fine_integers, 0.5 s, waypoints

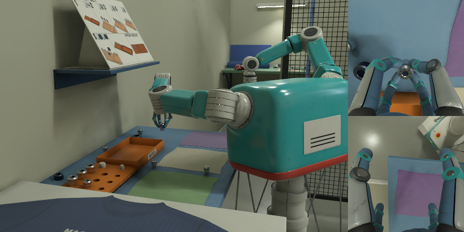R 434 -214 141, 0 0 -100, 0 100 0, 126, tips 0 -73 123, 72 0 123, 0 72 123, -72 0 123. L 634 152 73, 7 -2 -100, -10 -99 1, 19, tips 0 15 123, 17 0 123, 0 -17 123, -17 0 123. Base. Camera -801 1007 488, 82 -53 -22, -54 -84 -1
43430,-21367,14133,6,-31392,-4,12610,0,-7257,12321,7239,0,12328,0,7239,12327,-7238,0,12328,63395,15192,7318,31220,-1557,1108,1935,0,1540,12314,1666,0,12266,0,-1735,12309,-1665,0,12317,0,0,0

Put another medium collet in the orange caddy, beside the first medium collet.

43411,-21321,14153,7,-31405,8,12610,0,-7253,12323,7235,0,12329,0,7235,12329,-7235,0,12329,49654,30226,7866,31212,-1548,1052,445,0,434,11706,70,0,11474,0,-114,11489,-55,0,11413,34,4,0
